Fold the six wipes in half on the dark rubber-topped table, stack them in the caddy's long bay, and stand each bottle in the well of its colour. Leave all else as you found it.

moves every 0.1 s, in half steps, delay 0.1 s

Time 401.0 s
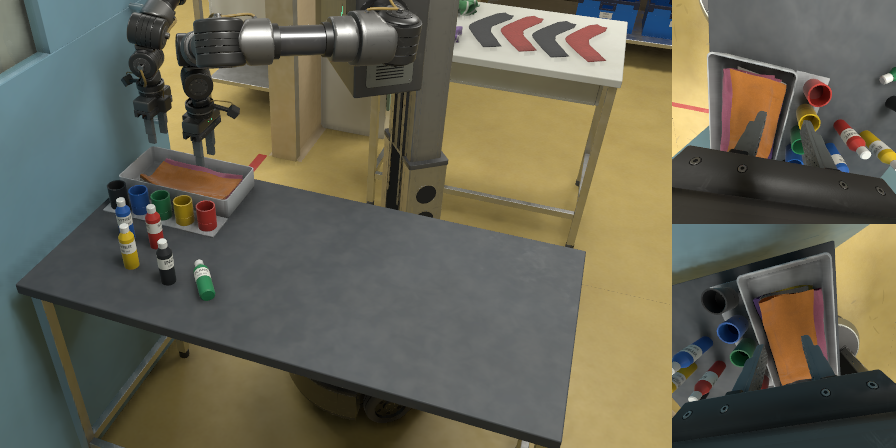C537 R385744668500600499533501594046e405651721 L420744640500600500466500406046e444645593

hold
hold
hold
hold
R504498503500502500500 L500498490502500502524
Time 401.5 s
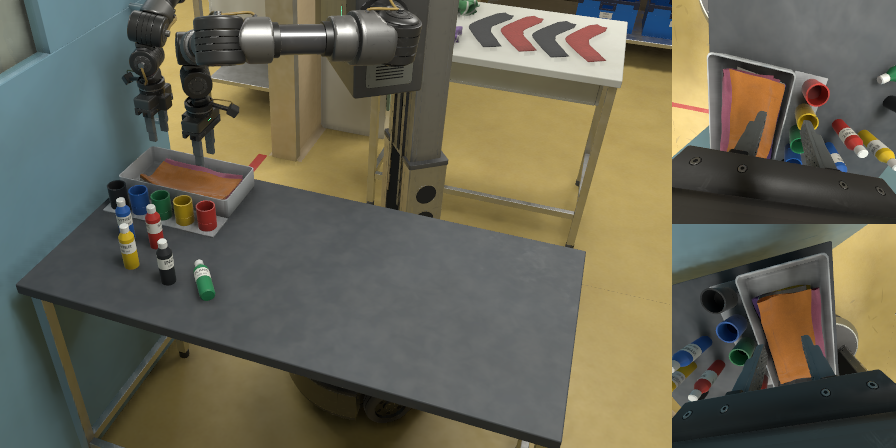C537 R385744668500600500533500594046e405651721 L420744640501600500466500406046e444645593

R507496505500504500500 L498496477503498507500
R510494510500506500500 L494492456502496509500
R516494511500508500500 L493492442502496511500
R519494516500508500500 L489490431504496513500
R521492518500510500500 L490490427505494515500
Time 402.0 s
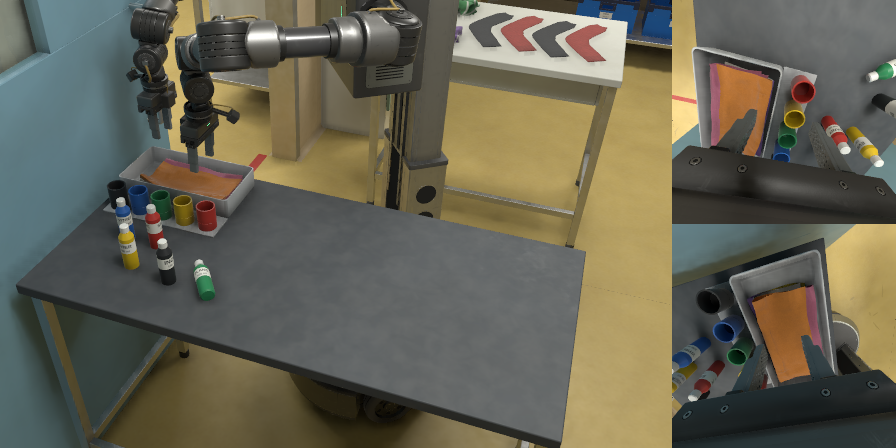C537 R387743670500600499537500593046e404650723 L419742631494600502468500405070e447644584

R521492518500510500500 L489490424505494517500e543492425
R519492518500510500500 L489494424503494517500e545494429
R521494518502510500500e497486516 L487496424503494515500e546498434
R519494518502510500500e496480518 L486498426503494515500
R521494518500510500500e499480516 L484500425505496515500
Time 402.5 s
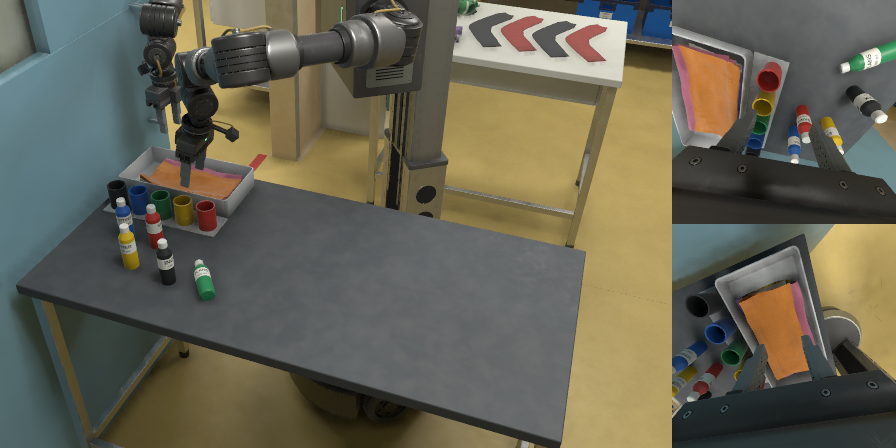C537 R392741675500600500545500589046e403649729 L416741612481598505473499404070e458643566

R521494516500508500500e499482516 L484504425505496515500
R521494518500510498500 L484508425503494515500
R521494518500510498500 L482510427503494517500
R520496520500510500500 L480514429503494517500
R521496518500510500500 L478516428505494517500
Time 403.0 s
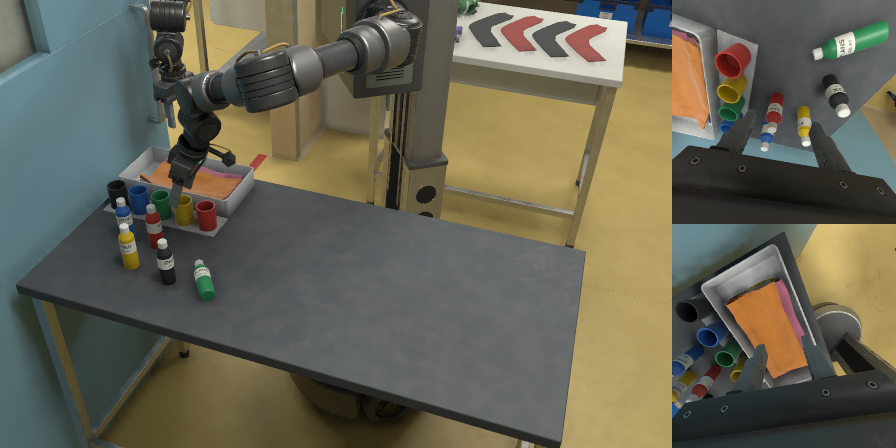C537 R397740679500600500552500585046e402645734 L411742594467594507477499403070e470646552

R521494518500510500500 L478518428505494517500
R521496518500508500500 L478518428505494517500e541522467
R521496518500508500500 L479518433503496515500
R517498516500508498500 L480516439504496513500
R514498513500508498500 L485514452502496511500
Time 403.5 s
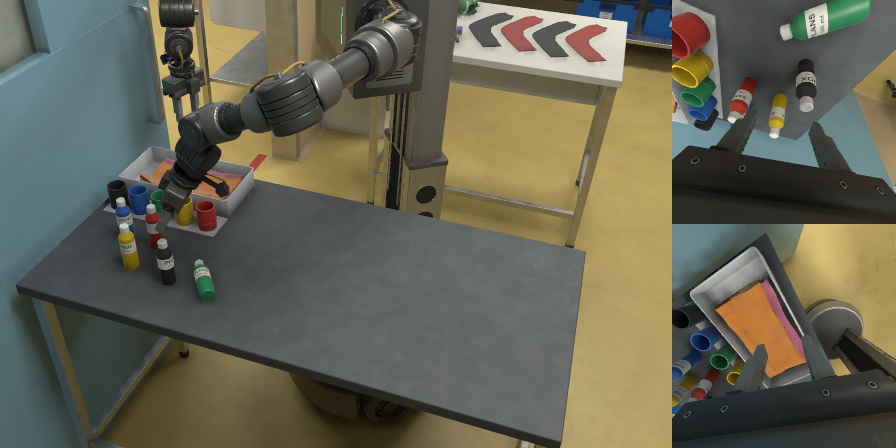C537 R402739683500600500559500581046e402645739 L406747577455589508482500402070e482652543

R511498508 L491510465500496508500
L495504483
R502500502
hold
L500500502
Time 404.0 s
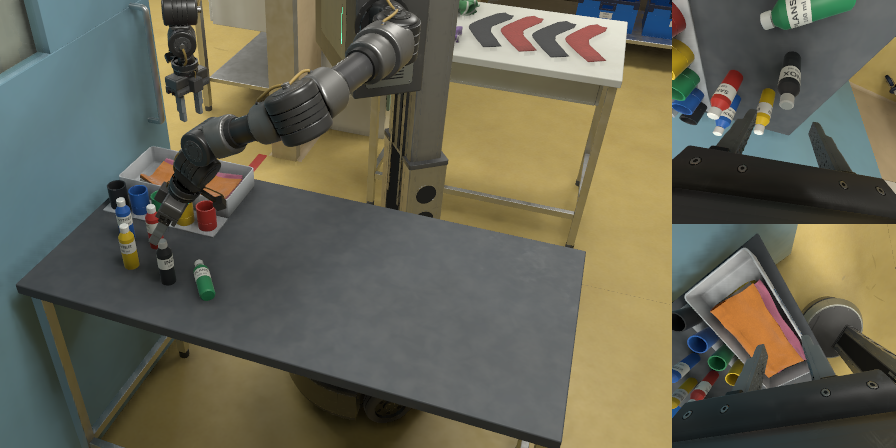C537 R404738685500600500561500579046e402645740 L404748571451587508484500401070e486655540

hold
L500504500502500500497
L500514500
L500526500500500500497
L500536502
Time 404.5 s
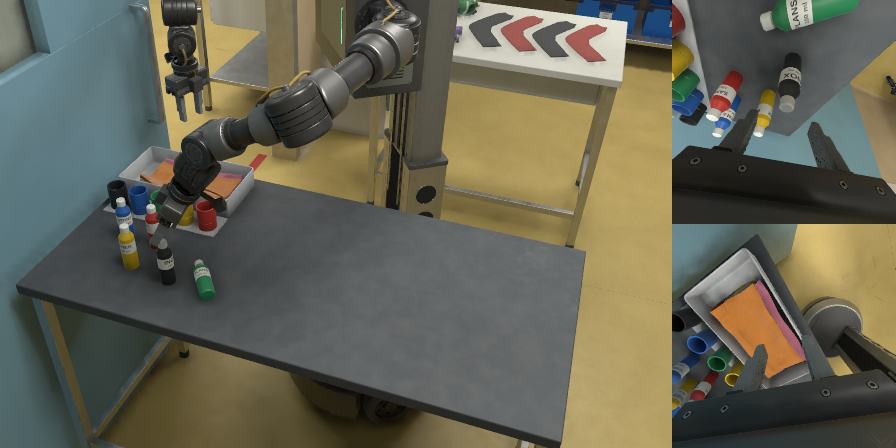C537 R404738685500600500561500579046e402645740 L404750571451587509484501401064e486656540

L500542502500500500497
L500544502
L500544500500500500497
L500544500e492524509
L500538502500500500497e492520509
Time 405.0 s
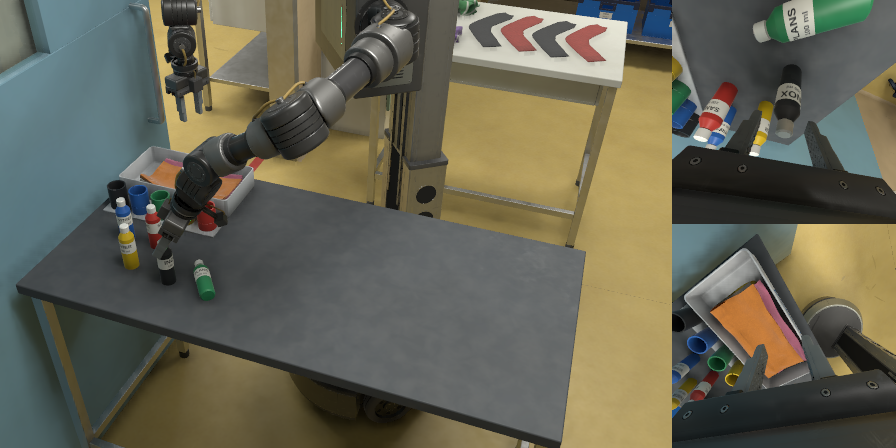C537 R404739685500600500561500579046e402645740 L404761571451587508484500401058e484663542

L500532502e495520507
L500522500500500500497e495516505
Le495506503
hold
hold
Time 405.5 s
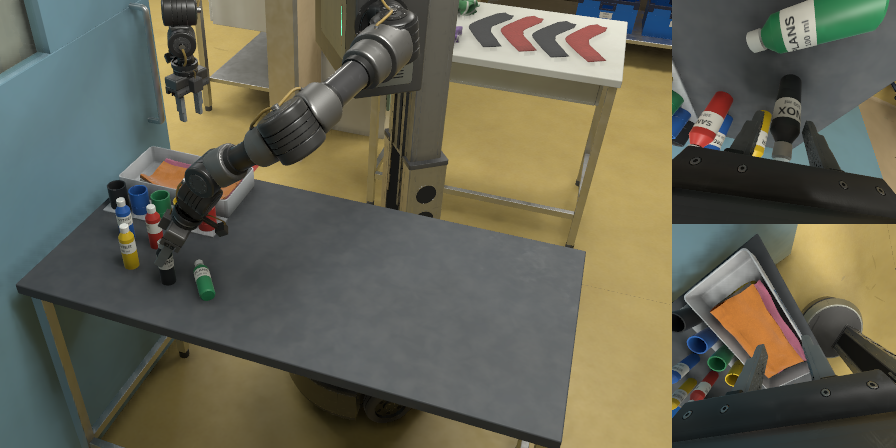C537 R404739685500600500561500579046e402645740 L404767571451587509484500401052e482667544

hold
L502500500500500500497
hold
L500500500500500500497
hold
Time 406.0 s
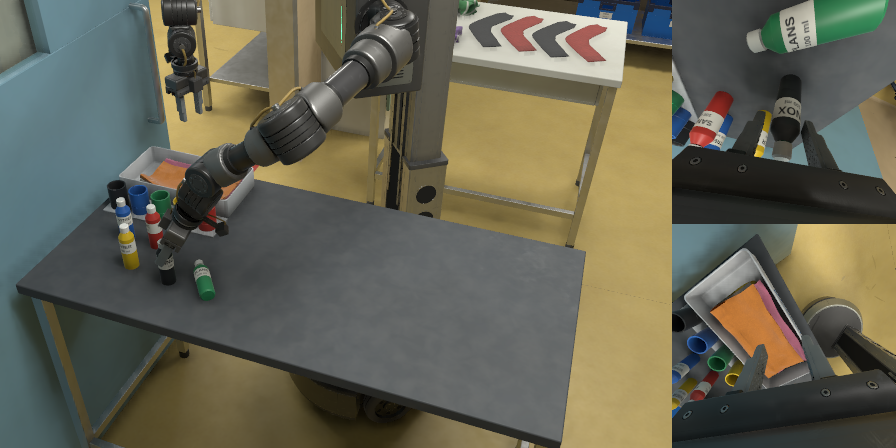C537 R404739685500600500561500579046e402645740 L404767571451587509484500401046e482667544

L500500500500500500497
hold
L500500500500500500497
hold
L500500500500500500497
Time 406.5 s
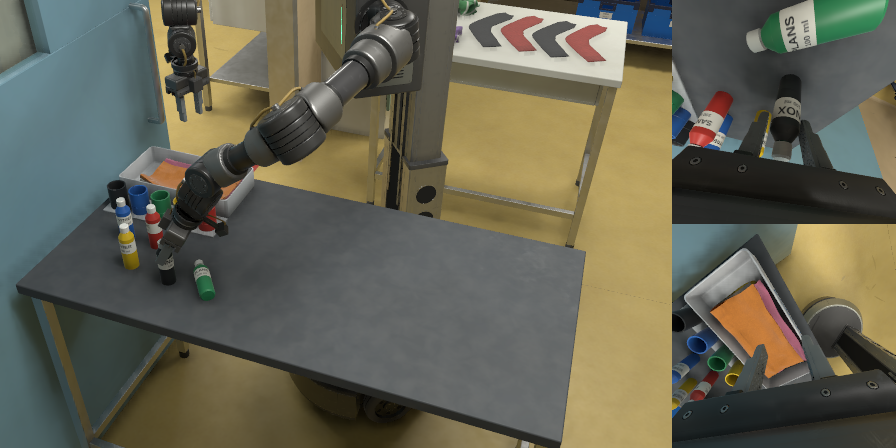C537 R404739685500600500561500579046e402645740 L404767571451587509484501401040e482667544

hold
L502500502500500500497
hold
L500498502500500500497
L500498500
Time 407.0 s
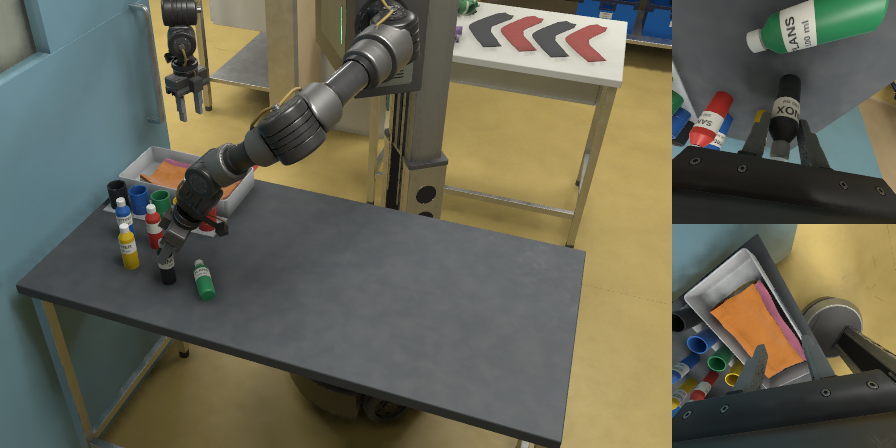C537 R404739685500600500561500579046e402645740 L404767571451587508484500401035e482667544

L500498500500500500497
L500500500500500500497
L500500500500500500497
hold
L500498500500500500497
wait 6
L502490500
L502480500
L500470500
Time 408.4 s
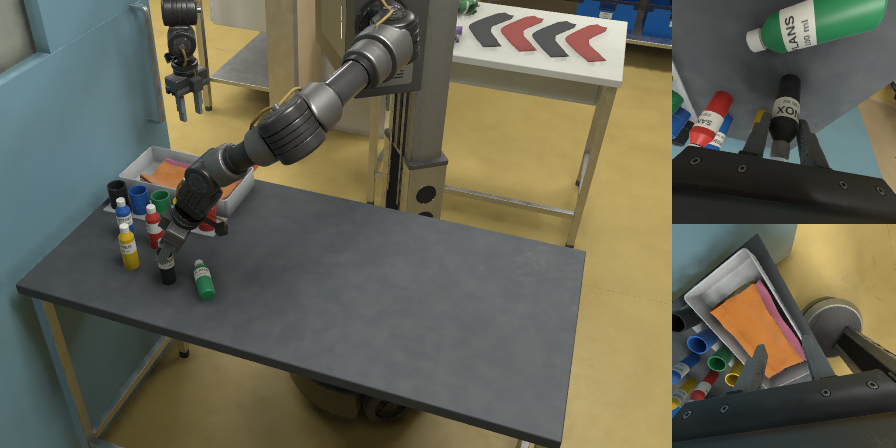C537 R404739685500600500561500579046e402645740 L404766571451587508484500401034e482667544

L502462500
L500452500
L499444504e508462491
L496436509e503456495
L495430515e503456495
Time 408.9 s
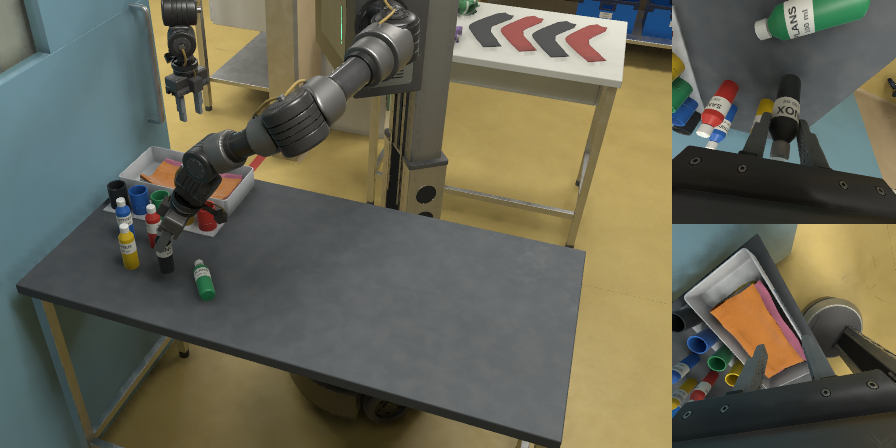C537 R404739685500600500561500579046e402645740 L404756571451587508484500401034e484661542

L490430520e496460501
L486432528e491460506
L483438535e481462513
L477442542e476462518
L474450548e467472524
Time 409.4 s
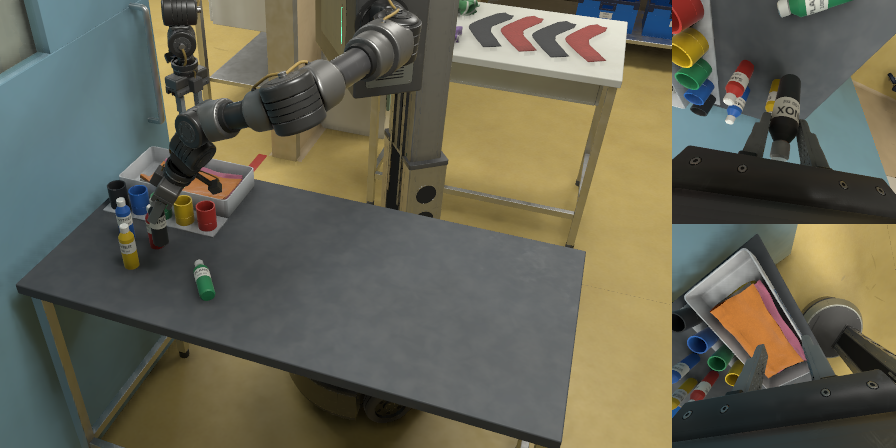C537 R404738685500600500561500579046e402645740 L401739578451587508484500401034e481649543

L471458551e464476528
L467468555e459482533
L464478558e456482538
L461484562
L459488561
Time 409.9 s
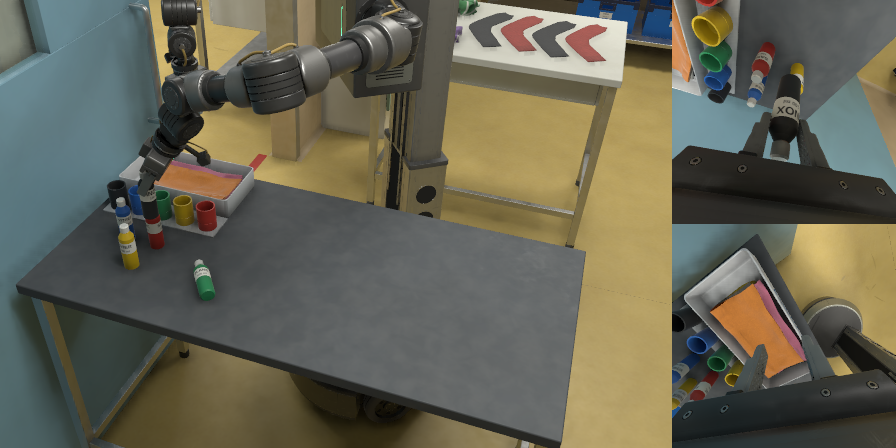C537 R404739685500600500561500579046e402645740 L394731589451587509484500401034e473645550

L459492563
L459496563
L457498565e452498556
L457498565
L457500565
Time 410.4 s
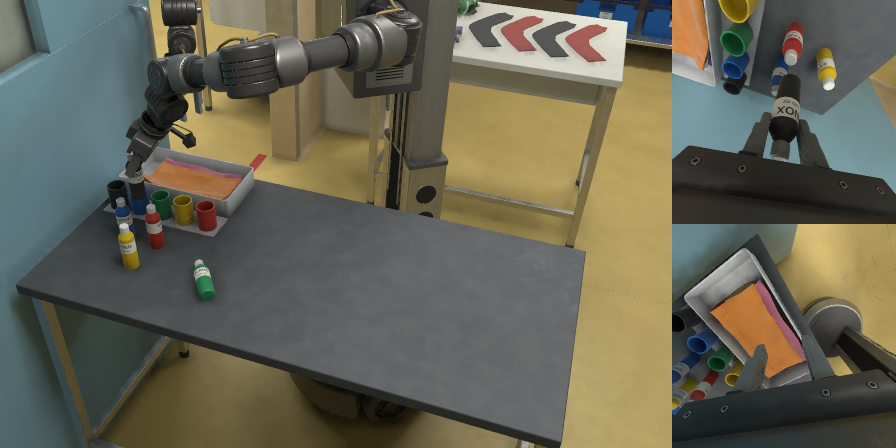C537 R404738685500600500561500579046e402645740 L382729606451587509484500401034e458644565

L459500565
L461502564
L461504564e463506564
L462508560e467508563
L462512558e469514563
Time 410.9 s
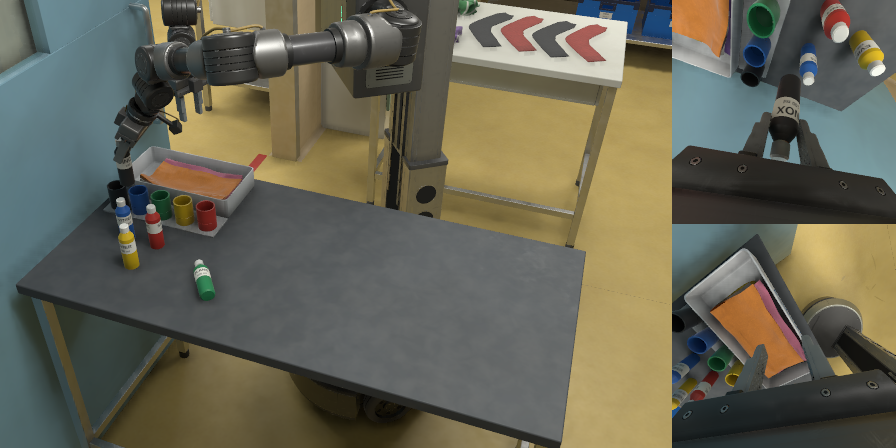C537 R404738685500600500561500579046e402645740 L372730622451587509484501401034e449646581

L464518556e474522560
L464522556e475522564
L467530553
L468536549
L473540544
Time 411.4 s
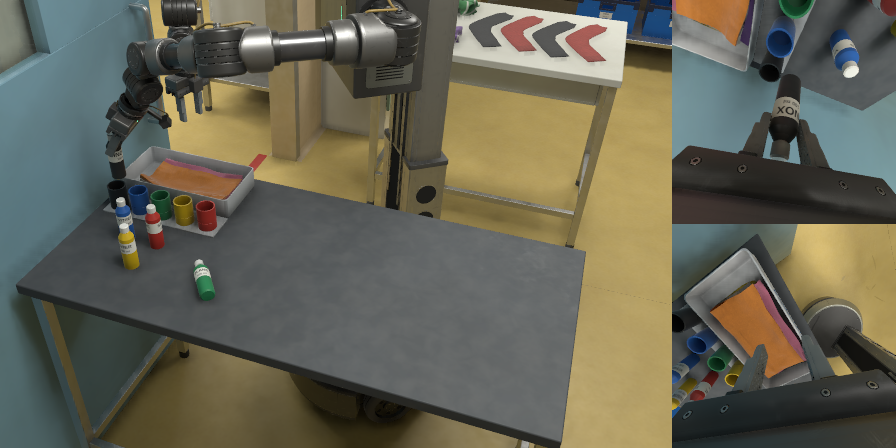C537 R404739685500600500561500579046e402645740 L364735634451587508484500401034e443651594

L476538538
L480534531
L483528525
L488522520
L493516515
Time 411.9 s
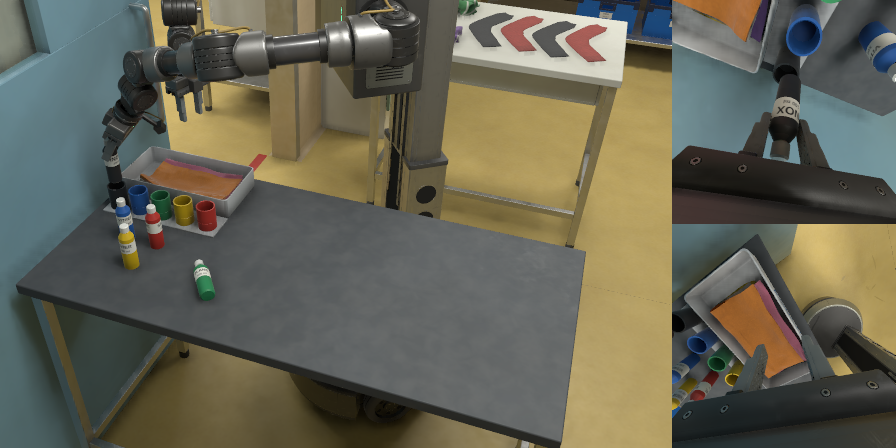C537 R404739685500600500561500579046e402645740 L357744643451587508484500401034e440660607

L496508507
hold
hold
hold
hold
L500500500
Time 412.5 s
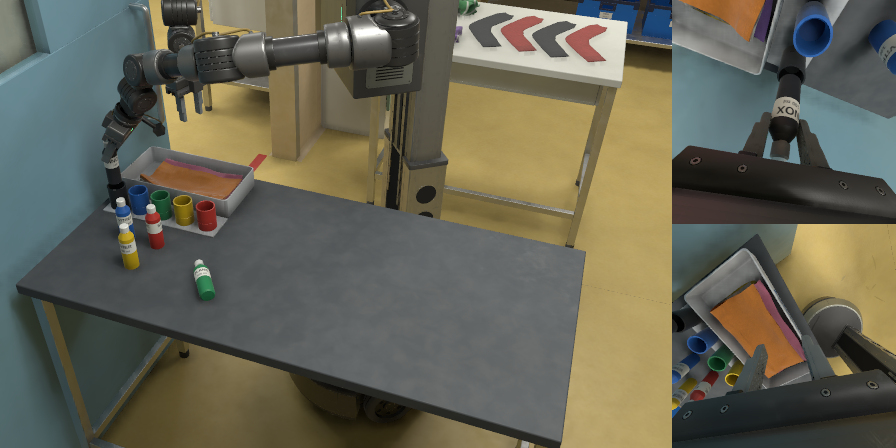C537 R404739685500600500561500579046e402645740 L356746645451587508484500401034e440662610

L500504500
L500508498
L502510498
L500510498
L500512500
L500512500
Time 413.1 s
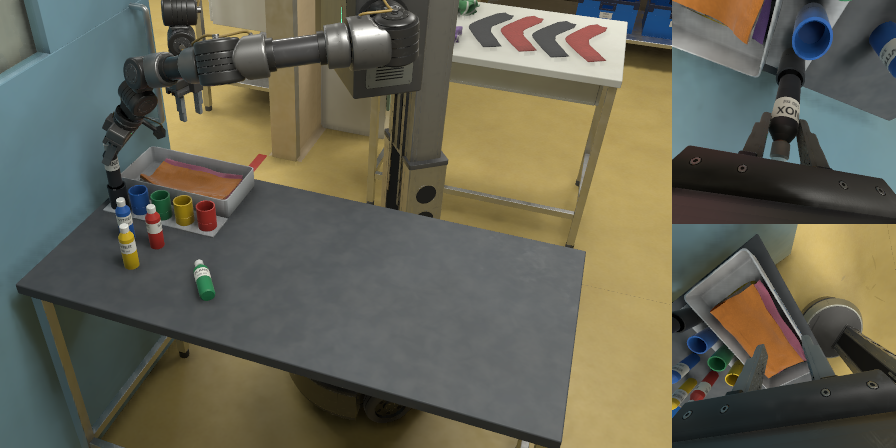C537 R404739685500600500561500579046e402645740 L356749645451587508484500401034e440664610

L502512500
L502510500502500502500
L502512500
L500512498
L500510500
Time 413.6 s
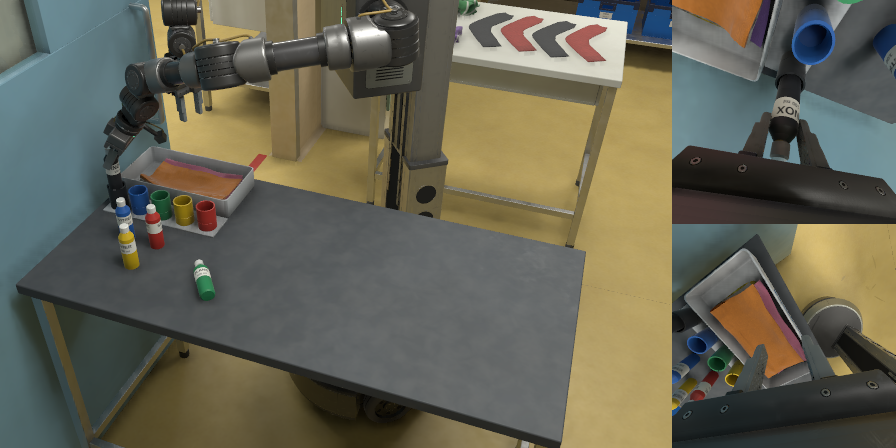C537 R404739685500600500561500579046e402645740 L356752645450586509484501401034e440666610

L500510500
L500512500
L500512500
L500512500
L500510500
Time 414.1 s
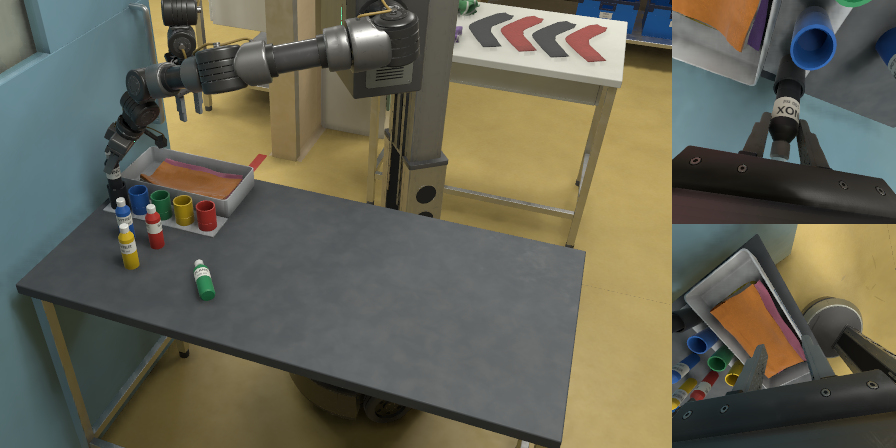C537 R404739685500600500561500579046e402645740 L356755645450586509484501401034e441669611

L500510500
L502510500
L502512500
L500512500e498504512
L500512500
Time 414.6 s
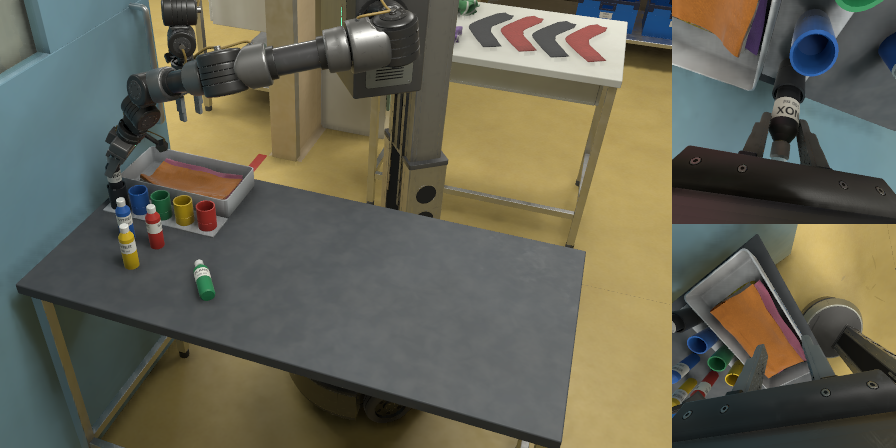C537 R404739685500600500561500579046e402645740 L356758645450586509484501401034e441671613

L500510500
L502512500
L502498500
hold
hold
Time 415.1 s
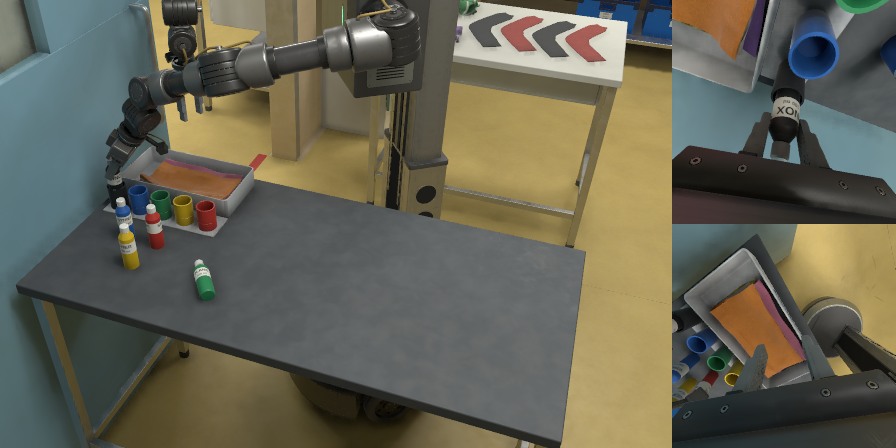C537 R404738685500600500561500579046e402645740 L357759645450586509484501401034e441672613

hold
hold
hold
L500500500500500500532
hold
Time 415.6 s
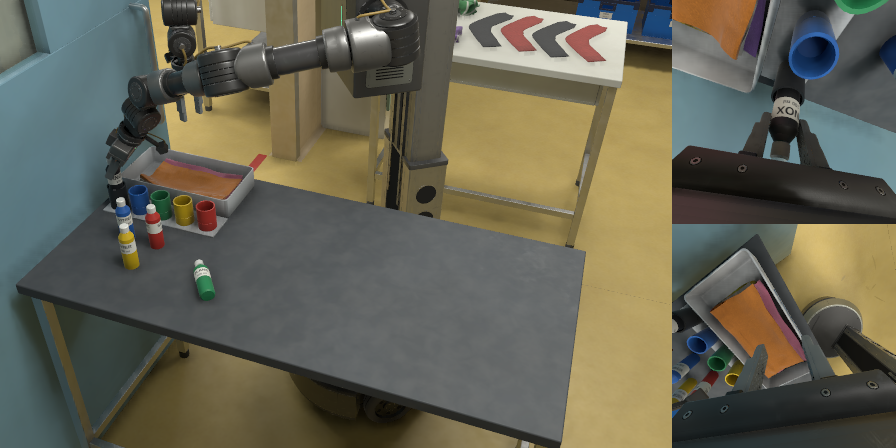C537 R404738685500600500561500579046e402645740 L356759645450586509484501401034e441671613

hold
hold
hold
hold
hold
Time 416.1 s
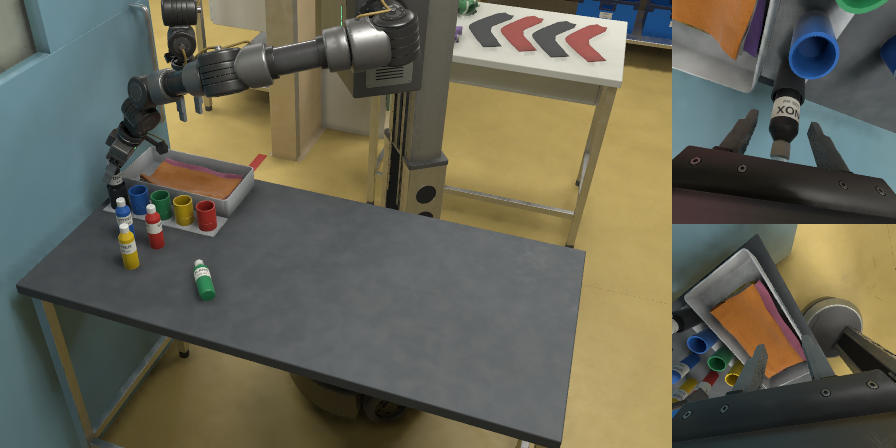C537 R404739685500600500561500579046e402645740 L356759645450586509484501401066e441672613

hold
L504494499
L508486500
L515478499
L519472496
L524464493
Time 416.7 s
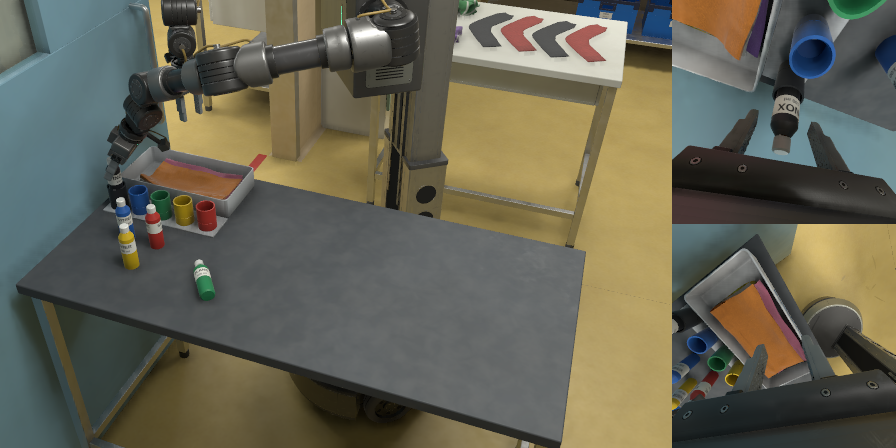C537 R404739685500600500561500579046e402645740 L359755645450586509484501401066e441668609

L529462489
L532462482
L532468472498500498500
L532474463e509464453
L531480459e512474451
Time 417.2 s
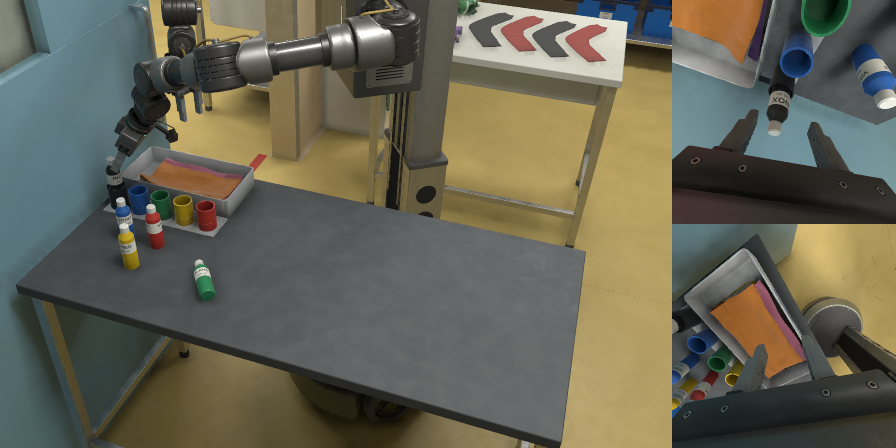C537 R404739685500600500561500579046e402645740 L365747640450586508484500401066e442661599

L527484454e517478444
L524488452e519488445
L518492449e518484451
L514500448
L508502449
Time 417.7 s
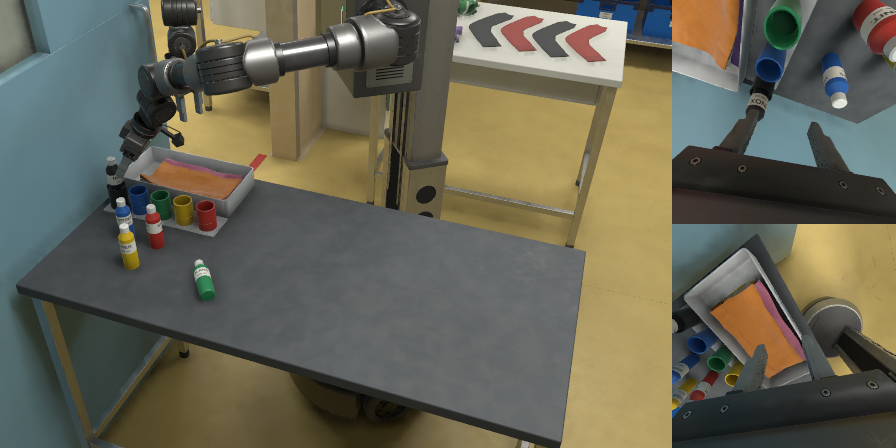C537 R404739685501600500561500579046e402645740 L371745629451587508484500401066e446656586

L505508446
L500514447
L494518446
L491524451
L490532457
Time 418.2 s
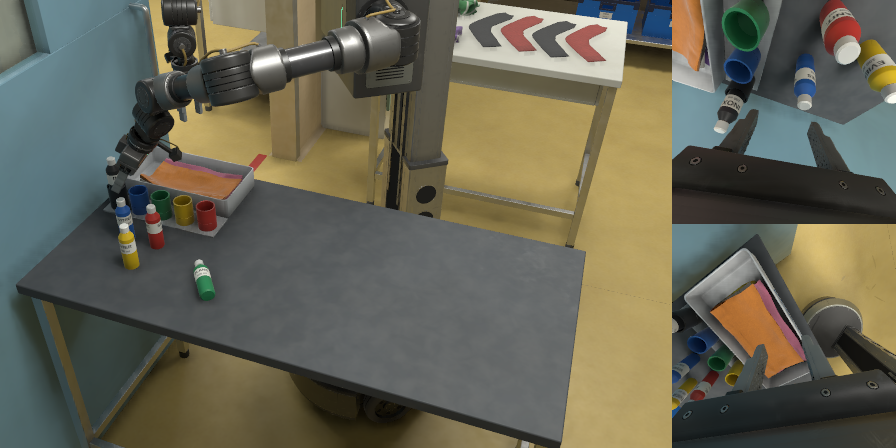C537 R404738685500600500561500579046e402645740 L372747616451587508484500401066e450658578

L493540474
L495548485e501528506
L497550495
L500554498498500500497
L500548500
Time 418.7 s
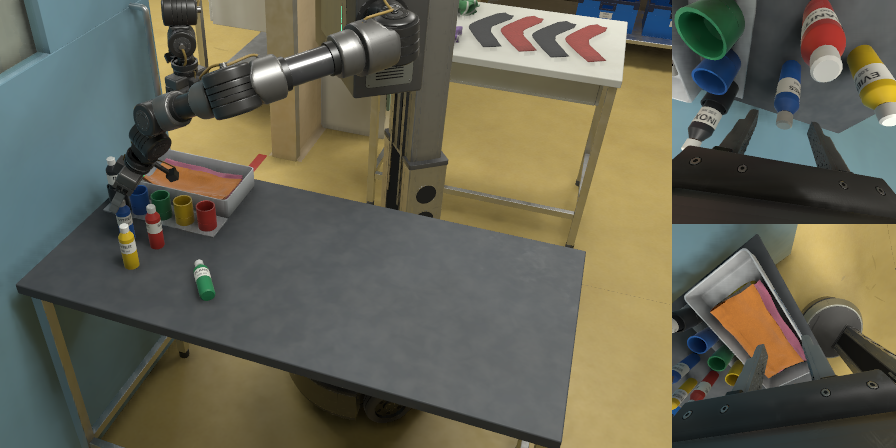C537 R404739685500600500561500579046e402645740 L370758610451587508484500401066e450664578

L500540500500500500497
L500528500
L502520500500500500497
L502510500
L500504500500500500497
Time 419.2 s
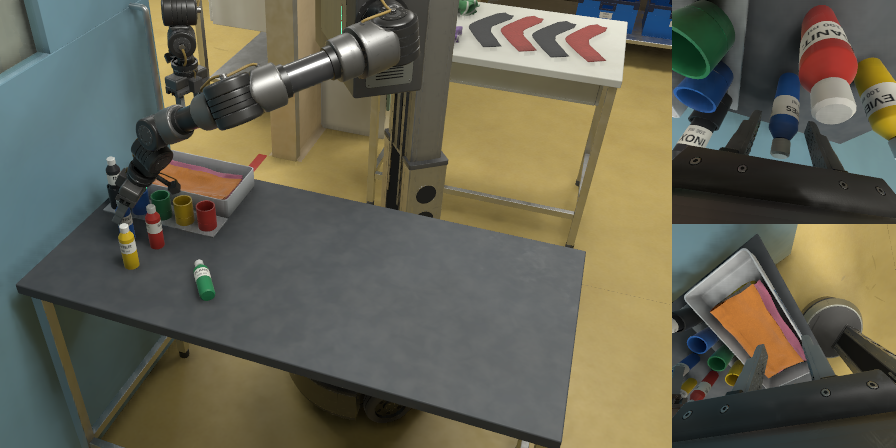C537 R404739685500600500561500579046e402645740 L370767610451587508484500401058e450672581

L500500500
hold
L502500500500500500497
hold
L500498500500500502497
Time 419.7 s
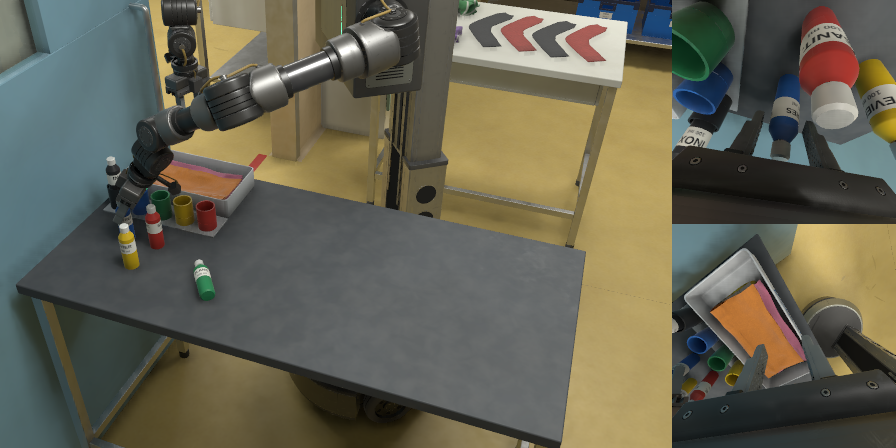C537 R404739685500600500561500579046e402645740 L370767610451587508484500401052e450672581

hold
L500500500500500500497
hold
L500500500500500500497
hold
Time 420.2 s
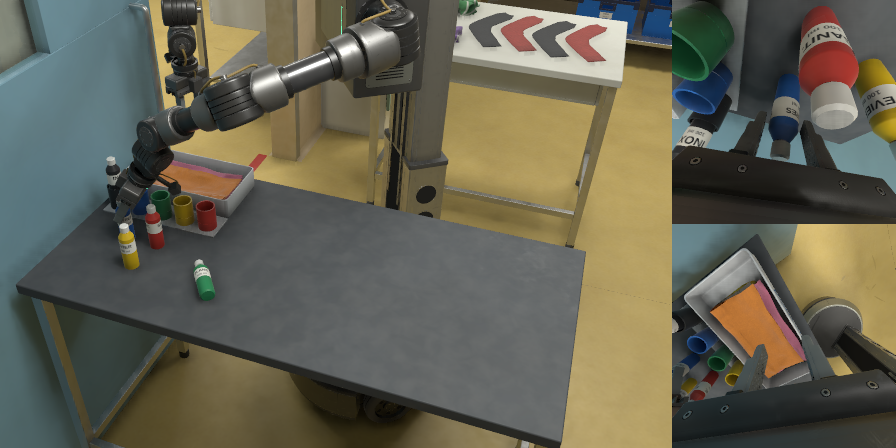C537 R404739685500600500561500579046e402645740 L370767610451587508484500401043e450672580

L500500500500500500497
hold
L500500500500500500497
hold
L502498500500500500497
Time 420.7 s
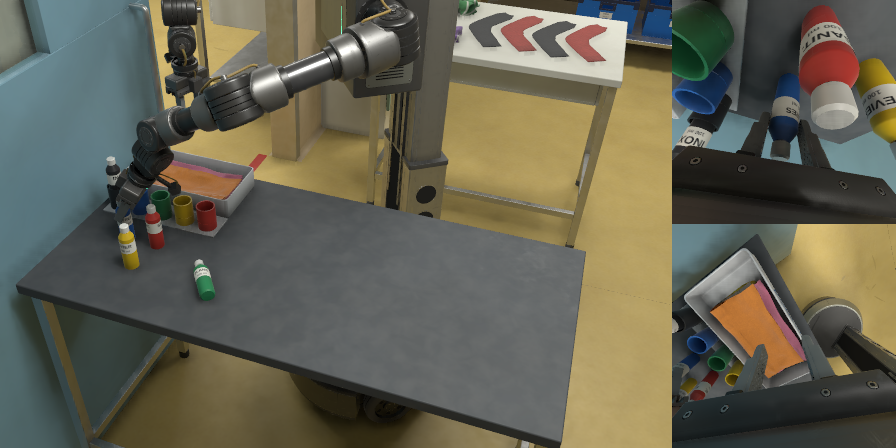C537 R404739685500600500561500579046e402645740 L370767610451587508484500401037e450672580

hold
L500500500500500500497
hold
L500498500500500500497
L500498500500500500497
L500498500500500500497
hold
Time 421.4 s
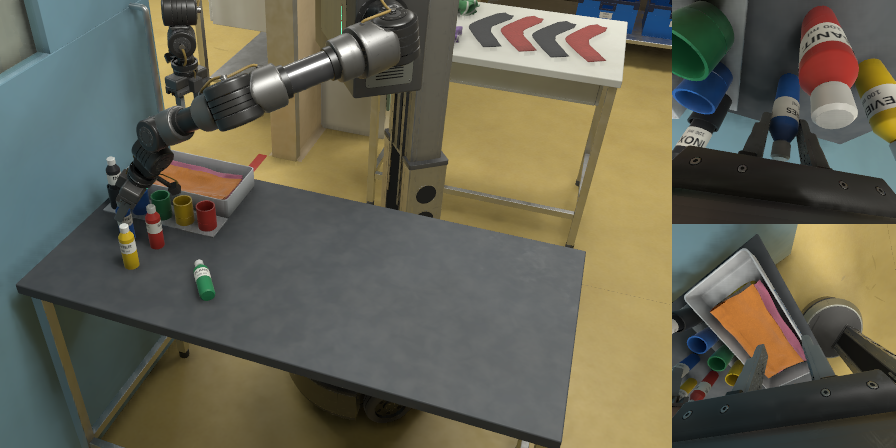C537 R404739685500600500561500579046e402645740 L370767610451587508484500401034e450672580

L502500500500500500497
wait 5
L500494500
L500484500
L500470502e497472495
L502462502
L501456504
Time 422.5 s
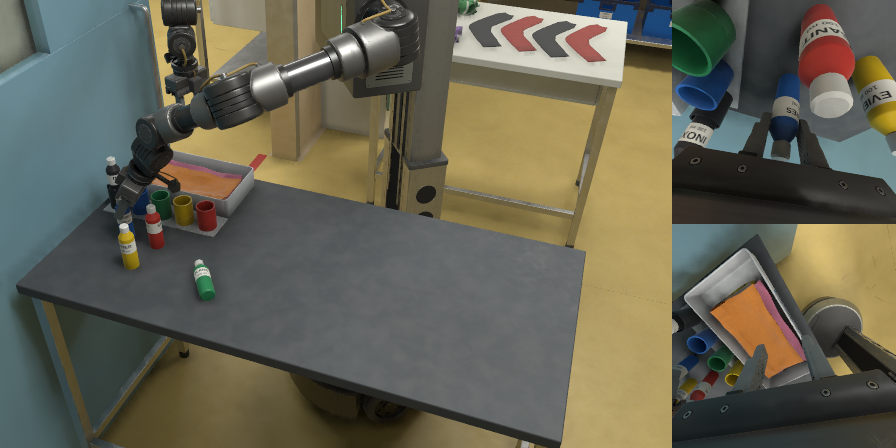C537 R404739685501600500561500579046e402645740 L370764610451587508484500401034e450670580

L501452506
L500450512
L503452517
L502454523
L501458527
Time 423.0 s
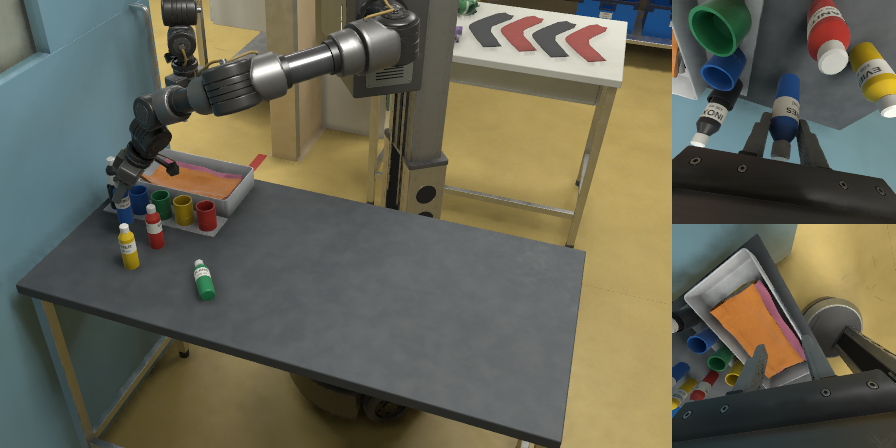C537 R404739685500600500561500579046e402645740 L370753613451587508484500401034e450662578

L501462535
L502468539e487472522
L504476544e487476524
L501480547e487484524
L504490550
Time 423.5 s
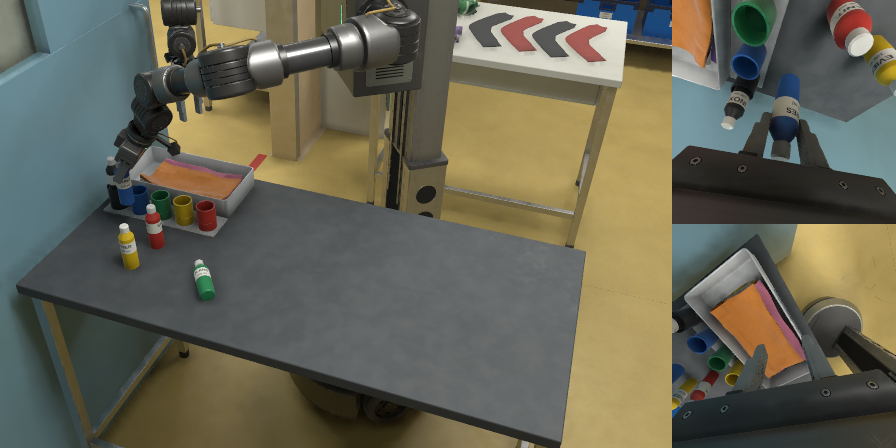C537 R404739685500600500561500579046e402645740 L371744622451587508484500401034e448655582

L502490551
L505502548
L505510548
L506516542
L504516540
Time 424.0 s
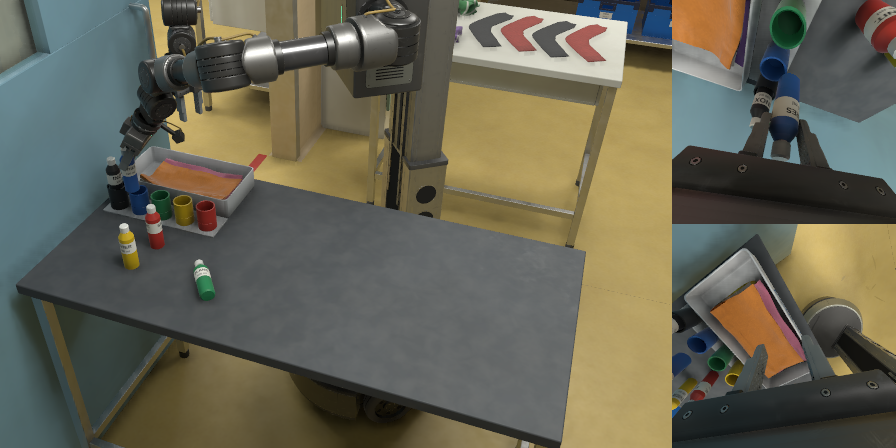C537 R404739685500600500561500579046e402645740 L371744634451587508484500401034e445657590

L504514529
L502510521
hold
L501500504
hold
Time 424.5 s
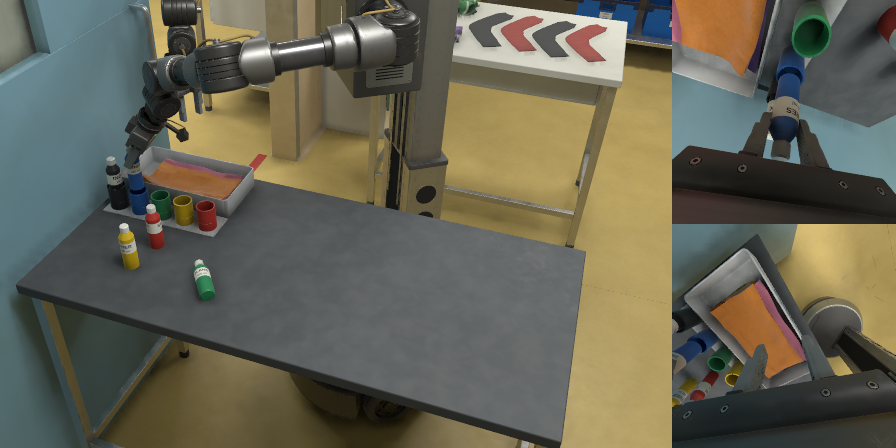C537 R404739685500600500561500579046e402645740 L372747640451587508484500401034e444659593

hold
L500502500
L500506500
L502512500
L502512500
L502512500
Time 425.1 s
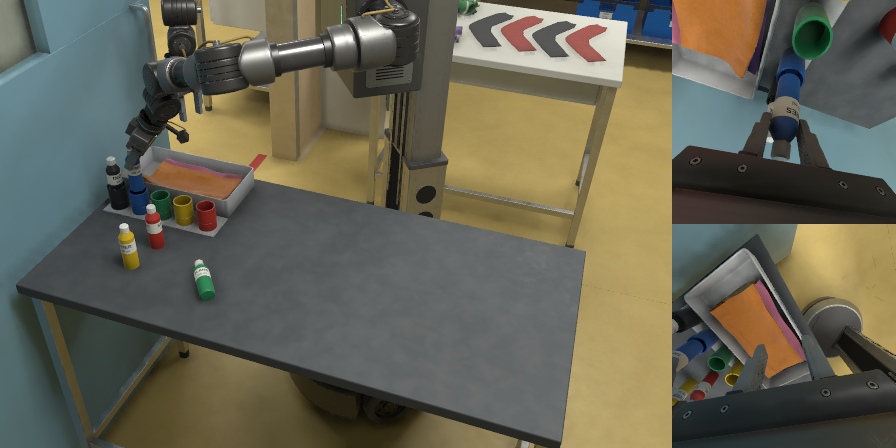C537 R404739685500600500561500579046e402645740 L372749640451587508484500401034e444660593

L500510500e499502504
L500510500e499504504
L500510500e499504504
L502512500
L500512500
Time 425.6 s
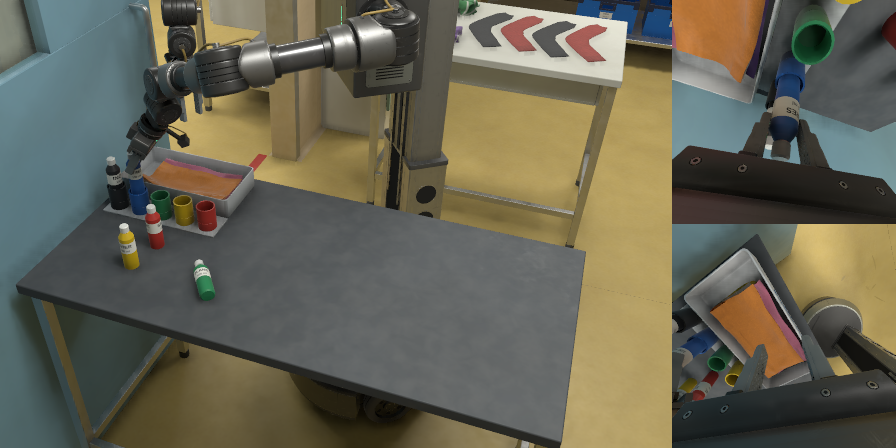C537 R404739685500600500561500579046e402645740 L372752640451587508483500401034e443662594

L500512498
L500512498
L502510500
L502510500
L500510500
